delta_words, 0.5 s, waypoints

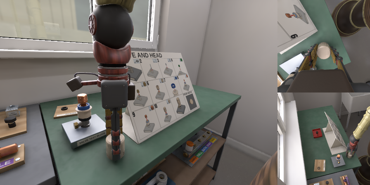R -53 236 275, 0 100 -1, 24 -1 -97, 46. Base. Camera 1046, 1 31 95, 100 -4 0

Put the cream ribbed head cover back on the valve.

R left 18 up 106 away 14 tipaway 0 close 11 B500500500
